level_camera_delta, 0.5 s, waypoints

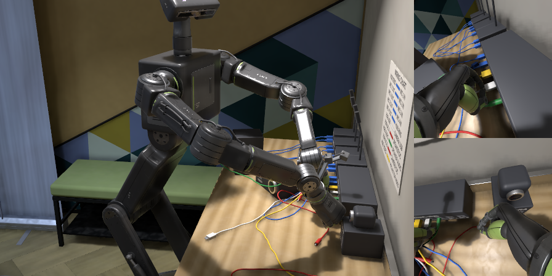R 369 740 1302, 2 72 70, 80 40 -44, 0, tips 10 46 124, 21 48 123, 7 44 68, -10 41 61, -22 40 55. L 414 764 1484, 32 95 -2, -12 2 -99, 0, tips 16 -38 105, 19 -53 108, 6 -44 63, -10 -43 56, -22 -42 51. Base. Camera 794, 0 35 94, 100 0 0

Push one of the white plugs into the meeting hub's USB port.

R500500500500500500500t502500501i501500500m499500501r500500500l500500500 L511499499500494499500t504484490i504517488m500499500r500500500l500500500 B500500500
